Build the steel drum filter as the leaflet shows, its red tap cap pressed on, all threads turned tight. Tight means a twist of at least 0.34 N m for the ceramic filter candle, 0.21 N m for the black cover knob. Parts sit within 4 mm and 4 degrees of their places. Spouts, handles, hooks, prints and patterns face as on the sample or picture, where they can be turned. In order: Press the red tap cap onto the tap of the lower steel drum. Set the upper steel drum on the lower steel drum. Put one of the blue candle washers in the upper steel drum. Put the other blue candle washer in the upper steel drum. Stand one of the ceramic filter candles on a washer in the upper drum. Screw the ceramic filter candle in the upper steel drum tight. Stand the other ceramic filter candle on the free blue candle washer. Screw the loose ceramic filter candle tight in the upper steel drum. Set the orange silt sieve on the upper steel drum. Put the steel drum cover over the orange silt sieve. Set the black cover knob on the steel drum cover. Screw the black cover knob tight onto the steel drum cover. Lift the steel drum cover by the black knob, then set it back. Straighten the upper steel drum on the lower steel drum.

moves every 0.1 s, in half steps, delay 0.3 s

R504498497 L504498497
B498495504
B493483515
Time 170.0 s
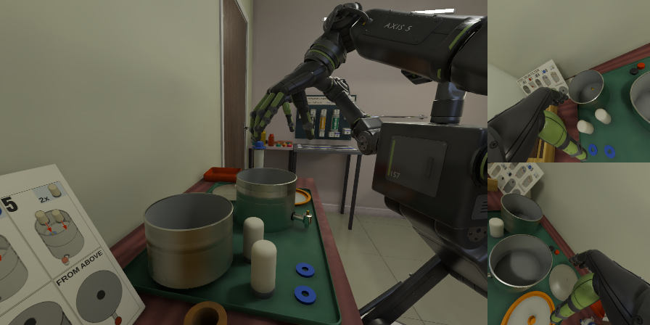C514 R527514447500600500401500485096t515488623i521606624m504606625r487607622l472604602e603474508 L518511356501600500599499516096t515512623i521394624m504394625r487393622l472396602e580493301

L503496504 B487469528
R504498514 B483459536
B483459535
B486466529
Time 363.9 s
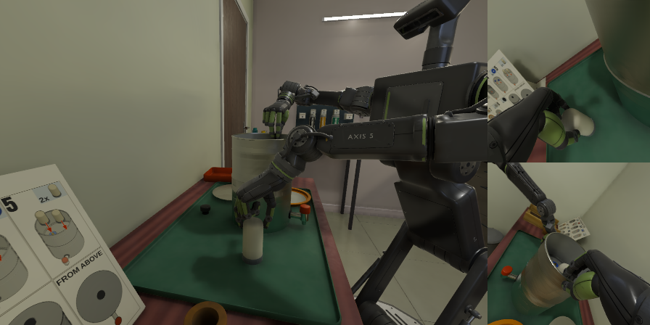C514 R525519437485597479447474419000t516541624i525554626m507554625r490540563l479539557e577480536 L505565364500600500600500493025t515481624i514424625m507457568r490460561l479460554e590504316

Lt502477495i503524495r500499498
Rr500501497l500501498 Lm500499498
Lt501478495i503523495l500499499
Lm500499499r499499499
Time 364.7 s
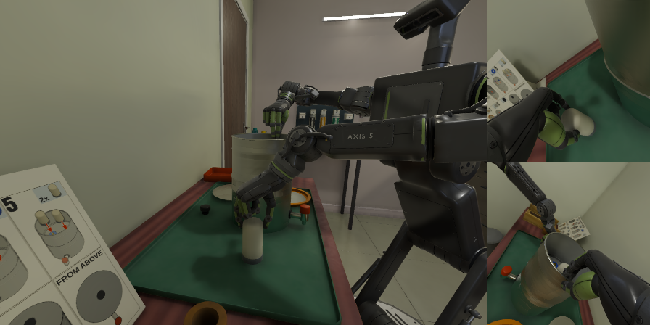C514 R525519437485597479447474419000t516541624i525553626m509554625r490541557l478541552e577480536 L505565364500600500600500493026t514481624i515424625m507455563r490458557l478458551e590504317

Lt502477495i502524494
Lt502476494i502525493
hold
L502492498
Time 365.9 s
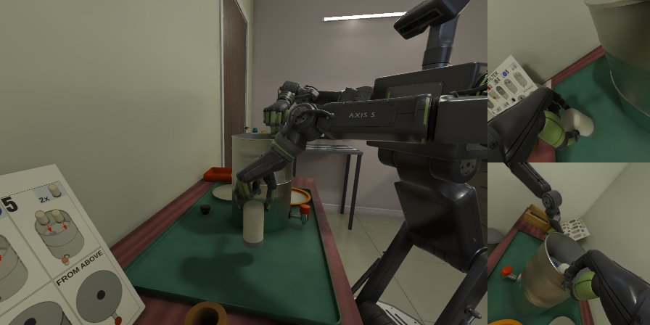C514 R526519437485597479447474419000t516541624i522554626m509554625r490542556l478542551e578480536 L505551364501600500600499498026t514481624i516424625m507455563r490457556l478458551e589499316

R502500498t504526488m496485492r500501500 L504388514500476500500
L506396514500478500500t504473493
L504392516500478500500
Rm499486493 L505396520500476500500
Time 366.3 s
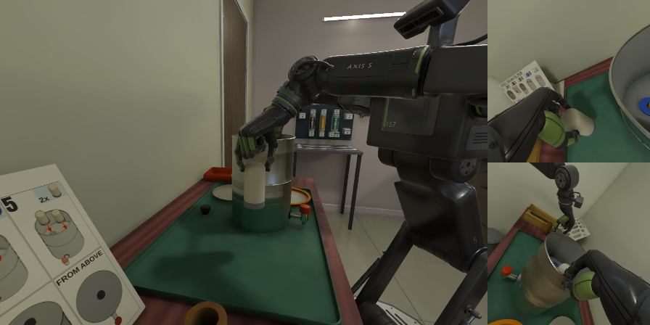C514 R526519437485597479447474419000t516541624i522554626m509554625r490542556l478542551e578479536 L505528368500600500599499515026t514481624i516424625m507455563r490457556l478458551e586486319

L505396526500474500500t503474494i502525494
L507400536500474500500
Ri499486494m496485491 L509406550500472500500t502475494i502524494e486436574
L512428568500472500500t502477495i502523495
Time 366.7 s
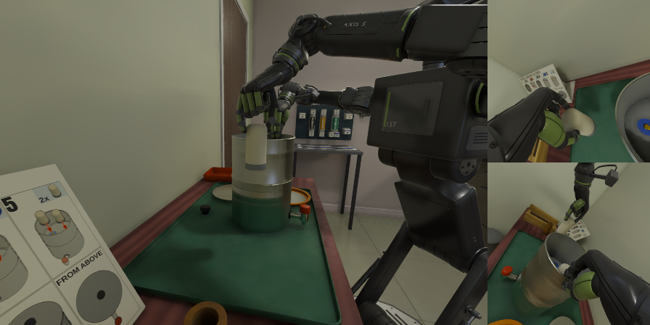C514 R526519437485597479447474419000t515541624i522553626m508554625r490543556l478542551e577479536 L505506372500600501595500532026t515481624i516424625m507455563r490457556l478458551e583475326

Ri498487494 L512456586500472500500t502478495i502522495
Rt504527487i496489495m500488493 L512484596500474500500t502479495i503521495e491462602
L512500596500476502500t502480496i503520496e501460600
L512504576500482502500i503519496e500476586
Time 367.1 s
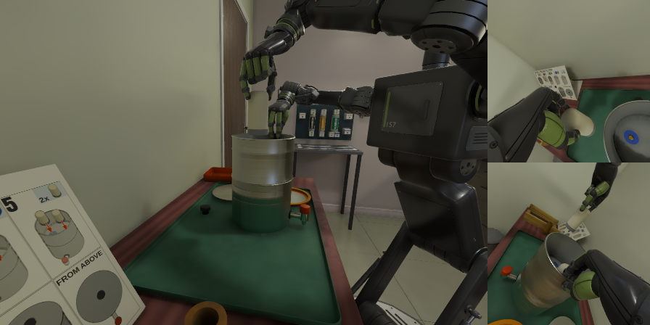C514 R525519437485597479447474419000t516541624i525553626m504554625r490543556l478542551e577479536 L507489384500600501586499551026t515481624i514424625m507455563r490457556l478458551e580462341

R504500498 L509504554500488500500t502479495i503521495
Rt504525488i497486495m500486493 L507502526500494500500t502477495i503522495
L504500508
Lt502475494i502524494
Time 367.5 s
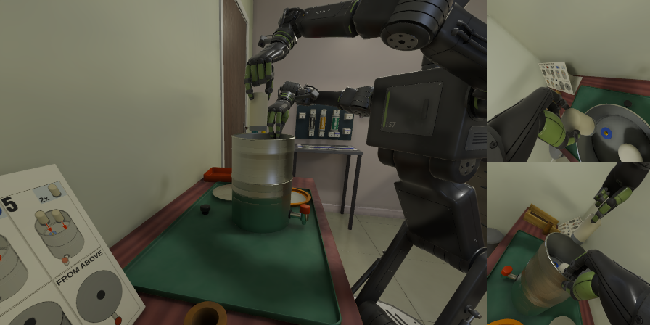C514 R526519438485597479447474419000t515542624i524554626m505555625r490543556l478542551e577479536 L508489403500600501577500564027t515481624i515424625m507455563r490457556l478458551e579455361

hold
hold
L502512498502500500500
L500532498502500498500
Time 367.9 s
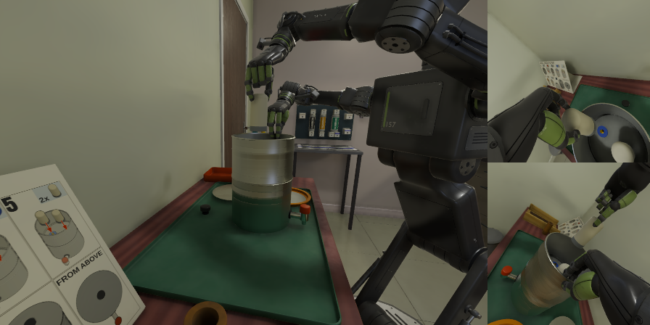C514 R526519437485597479447474419000t516541624i524553626m506554625r490543556l478542551e577479536 L508489406500600501575500566026t515481624i515424625m507455563r490457556l478458551e579456366

L500560498502500498500
L502582498502500498500t501477495i503523495
L502594498e486544484
L502592498e488540490
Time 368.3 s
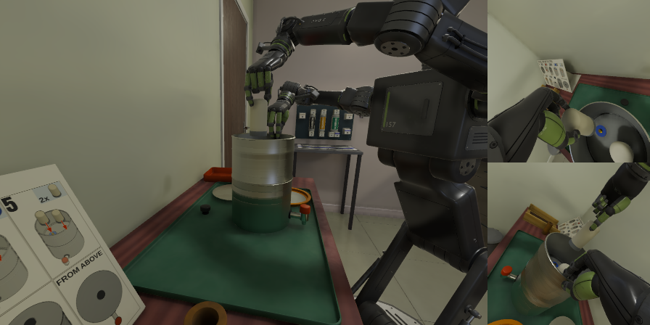C514 R526519437485597479447474419000t516541624i524553626m506554625r490543556l478542551e577479536 L508494406501600501576499566026t515481624i514424625m507455563r490457556l478458551e578458365

L504576498
L504558500i503522495
L504538500t502478495i503521495
L504524500e494526502
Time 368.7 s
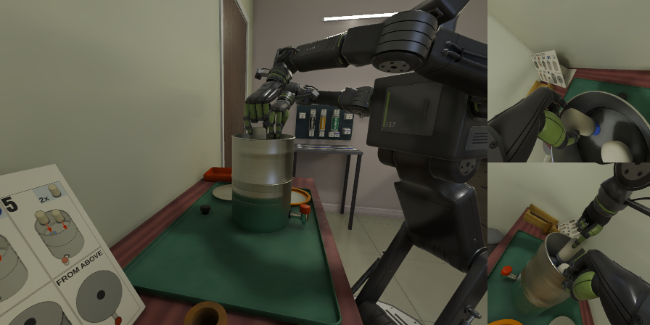C514 R526519437485597479447474419000t516541624i524553626m506554625r490543556l478542551e577479536 L508515406502600502576497565026t515481624i515424625m507455563r490457556l478458551e575466361

L502518498e494526502
L502514498t502477495i503522495e496522502
L504506498
Lt502476494i502523495
